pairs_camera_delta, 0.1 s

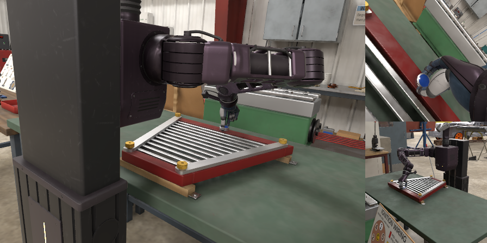R 163 20 980, -7 96 27, 38 -22 90, 31, tips 13 17 104, 20 60 105, 5 60 105, -8 36 47, -18 35 43. Base. Camera 335, 7 -96 -27

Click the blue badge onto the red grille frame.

position x=+0 y=+0 z=+0 grip=-14 thumb thumb_x=+0 thumb_y=+4 thumb_z=+0 index index_x=+0 index_y=-2 index_z=+0 middle middle_x=+0 middle_y=-2 middle_z=+0 ring ring_x=+0 ring_y=+0 ring_z=+0 little little_x=+0 little_y=+0 little_z=+0 | base forward=+0 left=+0 turn_left=+0.0
